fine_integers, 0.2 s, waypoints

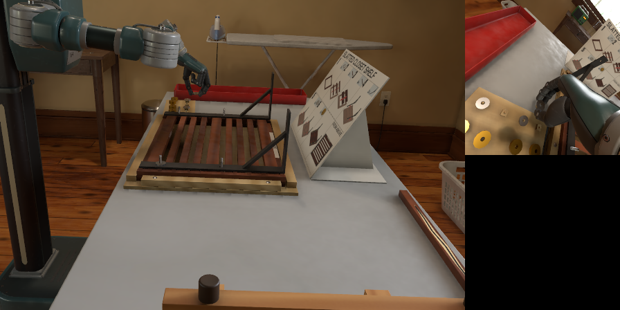R 472 154 78, 0 0 -100, 100 0 0, 17, tips 15 31 124, 24 62 125, 6 63 125, -10 41 58, -21 40 53. Base. Camera 581 -1365 464, 2 93 -38, 100 0 5
47175,15444,7811,22230,22156,-63,1656,1466,3098,12417,2369,6205,12500,608,6302,12532,-1002,4064,5768,-2108,4000,5258,0,0,0

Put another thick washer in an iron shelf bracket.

50826,10103,9487,22261,22190,18,109,1528,4016,12188,2292,5744,12373,592,5794,12331,-1039,4097,5745,-2048,4002,5237,76,-33,7
